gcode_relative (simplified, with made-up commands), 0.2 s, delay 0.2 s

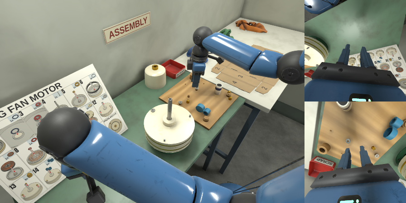R 527 -230 82, 0 1 -100, -64 77 1, 30. L 440 339 176, 13 -7 -99, 50 87 0, 34. Base. Camera 198 372 618, 51 -49 -71, -72 -70 -3

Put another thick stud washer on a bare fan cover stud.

T1 G91 G1 X-0.1 Y-3.5 Z-6.3
